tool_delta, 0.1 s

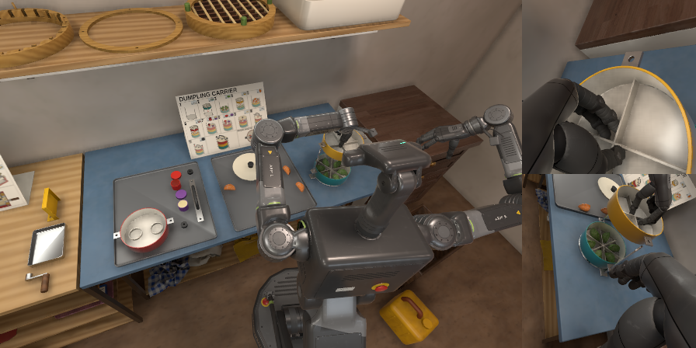R 707 714 703, 0 100 0, -97 0 25, 96, tips 15 -12 123, 21 106 124, 4 106 125, -13 107 122, -28 104 102. L 391 784 815, -1 100 1, -47 0 -88, 13, tips 15 -32 124, 24 -60 125, 6 -60 125, -10 -43 56, -22 -41 51. Base. Camera 985, 4 78 63, 100 -5 0

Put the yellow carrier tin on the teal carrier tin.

R500500500500500500500t500500500r500500500l500500500 L500500505500500500488t501483495i499507497m499508497r500500500l500500500 B500500500
